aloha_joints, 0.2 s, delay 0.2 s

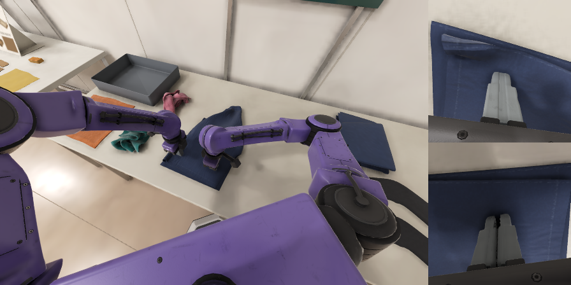R joints 68 43 96 127 -72 -112 69, 356 -95 837, 0 0 -100, -77 64 0, 6. L joints 124 2 37 98 -35 -51 -56, 464 36 837, 0 0 -100, 77 -64 0, 0. Torso joints 713. Base. Head -17 57. Camera 116 -21 1416, 52 -16 -84, -29 -96 0
[2.172, 0.035, 0.647, 1.717, -0.605, -0.889, -0.979, 0.00, 1.188, 0.755, 1.667, 2.214, -1.252, -1.956, 1.204, 0.06, 0.713, 0.000, 0.000, 0.000, -0.299, 1.000]

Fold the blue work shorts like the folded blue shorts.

[2.172, 0.033, 0.646, 1.718, -0.608, -0.884, -0.978, 0.09, 1.187, 0.755, 1.667, 2.213, -1.254, -1.955, 1.202, 0.08, 0.713, 0.000, 0.000, 0.000, -0.299, 1.000]
